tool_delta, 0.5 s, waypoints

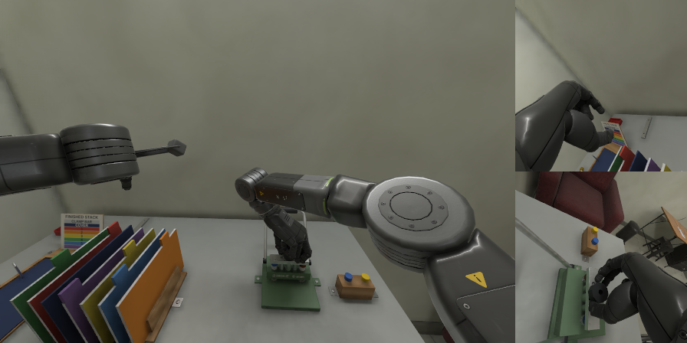R 88 380 364, 0 100 -1, 89 0 -45, 33, tips 14 23 125, 24 71 125, 7 71 125, -10 40 65, -22 39 59. L -322 160 383, -37 82 43, 53 57 -63, 18, tips 15 -24 125, 15 -69 126, 6 -44 74, -10 -40 66, -22 -39 60. Base. Camera 490, 0 35 94, 100 0 0

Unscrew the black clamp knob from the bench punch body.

R500500499500501541495t501500500i500496500m499495500r500501501l500500500 L499500500500501500500t500500500i499499500m500500500r500500500l500500500 B500500500
